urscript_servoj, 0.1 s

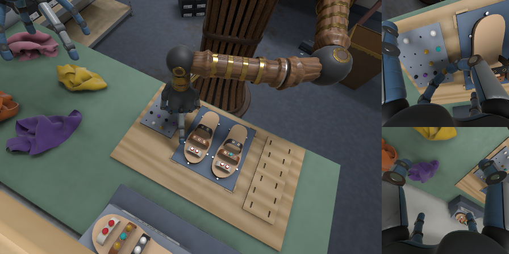R joints 93 92 -68 109 95 -95 -43, 555 -608 350, 28 1 -96, 47 87 14, 195, tips 0 -110 179, 109 0 179, 0 109 179, -109 0 179. L joints -1 81 -89 87 80 -90 10, 577 -227 80, 1 0 -100, -19 98 0, 11, tips 0 15 162, 134 0 167, 0 -15 162, -133 0 168. Torso joints 266. Camera 945 -174 743, -42 0 -91, -13 99 6
servoj([1.6261, 1.6076, -1.1789, 1.9110, 1.6593, -1.6518, -0.7533]) # right
rq_move(0) # right
set_thumb([0.000, -0.110, 0.179]) # right
set_index([0.109, 0.000, 0.179]) # right
set_middle([0.000, 0.109, 0.179]) # right
set_ring([-0.109, 0.000, 0.179]) # right
servoj([-0.0246, 1.4053, -1.5566, 1.5229, 1.3953, -1.5742, 0.1674]) # left
rq_move(241) # left
set_thumb([0.000, 0.015, 0.162]) # left
set_index([0.134, 0.000, 0.167]) # left
set_middle([0.000, -0.015, 0.162]) # left
set_ring([-0.133, 0.000, 0.168]) # left
set_torso([0.266])

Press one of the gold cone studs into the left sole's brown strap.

servoj([1.6250, 1.6086, -1.1788, 1.9105, 1.6596, -1.6522, -0.7525]) # right
servoj([0.0317, 1.4326, -1.5355, 1.5463, 1.4237, -1.6003, 0.1833]) # left
rq_move(245) # left
set_thumb([0.000, 0.014, 0.161]) # left
set_index([0.131, 0.000, 0.169]) # left
set_middle([0.000, -0.013, 0.161]) # left
set_ring([-0.130, 0.000, 0.170]) # left
